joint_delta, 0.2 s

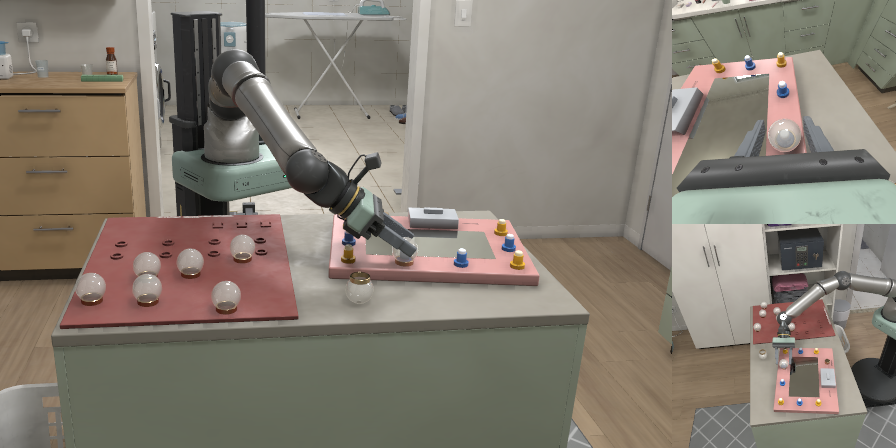R joints 32 67 28 53 35 50 86, 811 -102 66, 53 63 -57, 76 -65 0, 55. Torso joints 501. Base. Camera 1679 -989 563, -72 60 -35, 63 78 3

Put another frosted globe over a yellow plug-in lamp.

R507476494504499512513500 B500500500
